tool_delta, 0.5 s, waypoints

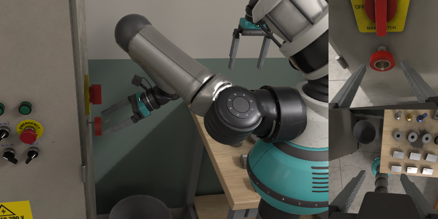R 276 429 909, 0 100 0, 98 0 17, 80. L -132 621 838, -85 51 -13, -19 -7 98, 80. Camera 1739, 4 56 83, 100 -7 0

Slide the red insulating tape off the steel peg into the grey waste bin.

R500500500 L500500531500501499500
